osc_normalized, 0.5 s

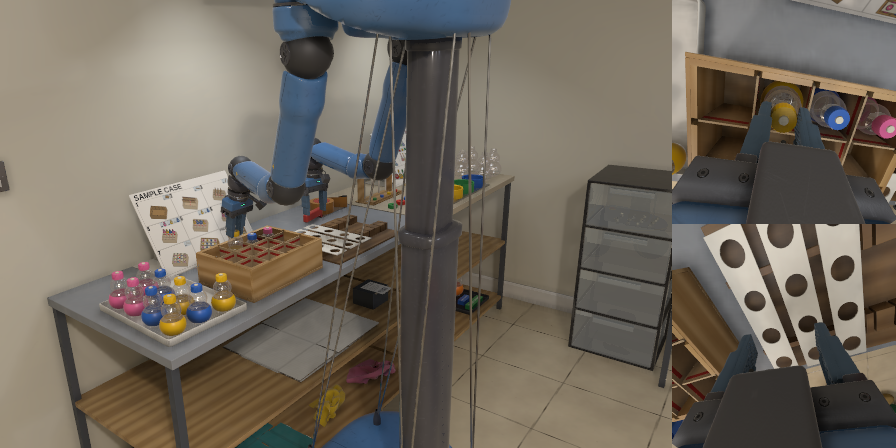R 505 -292 151, 0 0 -100, -17 -98 0, 68. L 568 39 151, 25 0 -97, 0 -100 0, 29. Base. Camera -754 1197 740, 58 -75 -32, -79 -61 -3

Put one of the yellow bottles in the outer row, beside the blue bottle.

[0.000, 0.000, 0.000, 0.000, 0.000, 0.000, -0.44, 0.003, 0.000, -0.197, 0.000, 0.000, 0.000, 0.42, 0.000, 0.000, 0.000]
